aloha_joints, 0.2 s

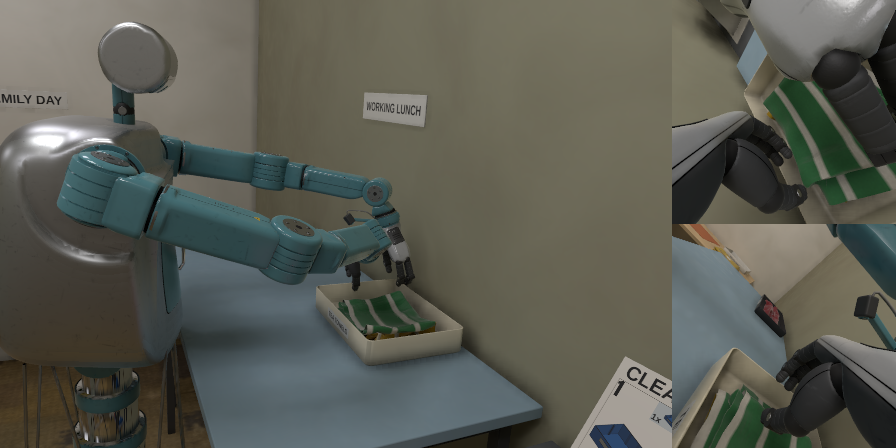R joints 75 3 -81 52 114 -41 -63, 554 126 107, 12 33 -94, 3 94 34, 36, tips 15 21 124, 21 73 125, 4 72 125. L joints 87 10 -87 38 85 -60 -51, 670 146 108, 19 41 -89, -33 88 33, 37, tips 15 -21 124, 21 -72 125, 4 -73 125. Torso joints 345. Base. Camera 224 -1057 551, 22 94 -24, 97 -22 5
[1.521, 0.177, -1.517, 0.657, 1.486, -1.053, -0.898, 0.38, 0.015, -0.021, 0.124, 0.021, -0.072, 0.125, 0.004, -0.073, 0.125, 1.316, 0.050, -1.405, 0.909, 1.984, -0.720, -1.105, 0.38, 0.015, 0.021, 0.124, 0.021, 0.073, 0.125, 0.004, 0.072, 0.125, 0.345, 0.000, 0.000, 0.000]

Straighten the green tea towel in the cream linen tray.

[1.521, 0.183, -1.517, 0.666, 1.485, -1.055, -0.895, 0.41, 0.015, -0.018, 0.124, 0.021, -0.076, 0.125, 0.004, -0.076, 0.125, 1.317, 0.052, -1.405, 0.912, 1.985, -0.720, -1.104, 0.38, 0.015, 0.021, 0.124, 0.021, 0.073, 0.125, 0.004, 0.072, 0.125, 0.345, 0.000, 0.000, 0.000]
